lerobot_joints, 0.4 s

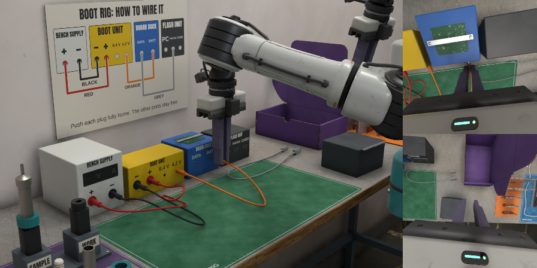R joints 145 45 -120 115 -64 80 -120, 425 -200 218, 25 0 -97, 0 -100 0, 23. L joints 108 27 -117 78 110 -77 51, 546 175 44, 0 0 -100, 11 -99 0, 10. Torso joints 283. Base. Camera -362 991 485, 74 -61 -29, -64 -77 -1
{"right_j1.pos": 145.1, "right_j2.pos": 44.9, "right_j3.pos": -120.2, "right_j4.pos": 114.6, "right_j5.pos": -64.1, "right_j6.pos": 79.7, "right_j7.pos": -120.3, "right_grip.pos": 18, "left_j1.pos": 108.0, "left_j2.pos": 27.0, "left_j3.pos": -116.7, "left_j4.pos": 77.5, "left_j5.pos": 109.9, "left_j6.pos": -76.5, "left_j7.pos": 50.5, "left_grip.pos": 7, "t1.pos": 282.8, "forward.pos": 0.0, "left.pos": 0.0, "turn_left.pos": 0.0}

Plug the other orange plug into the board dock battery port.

{"right_j1.pos": 145.1, "right_j2.pos": 44.9, "right_j3.pos": -120.2, "right_j4.pos": 114.6, "right_j5.pos": -64.1, "right_j6.pos": 79.7, "right_j7.pos": -120.4, "right_grip.pos": 18, "left_j1.pos": 107.3, "left_j2.pos": 26.7, "left_j3.pos": -116.3, "left_j4.pos": 75.7, "left_j5.pos": 110.4, "left_j6.pos": -76.9, "left_j7.pos": 49.0, "left_grip.pos": 0, "t1.pos": 282.8, "forward.pos": 0.0, "left.pos": 0.0, "turn_left.pos": 0.0}
